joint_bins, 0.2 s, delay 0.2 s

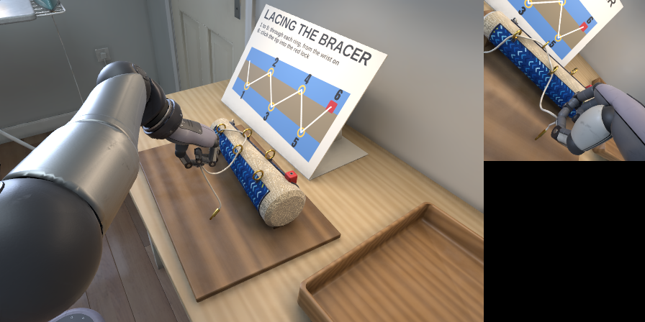R joints 138 60 52 127 73 79 -90, 460 -189 122, 0 0 -100, 90 -43 0, 0, tips 15 35 91, 16 44 92, 5 37 57, -9 35 50. Torso joints 655. Base. Camera 208 -573 509, 52 57 -63, 74 -67 1

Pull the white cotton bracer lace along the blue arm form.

118 114 129 124 124 124 141 0 128 128 128 128 128 128 128 128 128 128 128 128 128 128 128 128
